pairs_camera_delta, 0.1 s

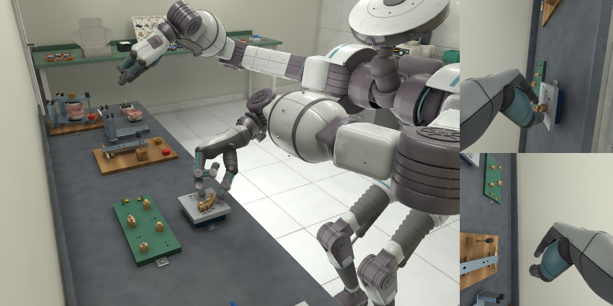R -311 -225 1068, -69 57 44, -30 33 -89, 10, tips 21 37 153, 23 80 155, 9 55 93. L -45 91 855, -10 94 -32, 99 10 -2, 12, tips 22 -36 154, 23 -80 155, 9 -55 86. Base. Camera 527, 0 -90 -44

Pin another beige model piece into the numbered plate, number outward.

R: position x=+8 y=+16 z=-17 rotation rx=-0.7 ry=+2.6 rz=-4.2 grip=+1 thumb thumb_x=+0 thumb_y=+0 thumb_z=+0 index index_x=+0 index_y=+0 index_z=+0 middle middle_x=+0 middle_y=+0 middle_z=+0 | L: position x=+2 y=-9 z=-14 grip=-1 thumb thumb_x=+0 thumb_y=-1 thumb_z=+0 index index_x=+0 index_y=+0 index_z=-1 middle middle_x=+0 middle_y=+0 middle_z=+2 | base forward=+0 left=+0 turn_left=+0.0
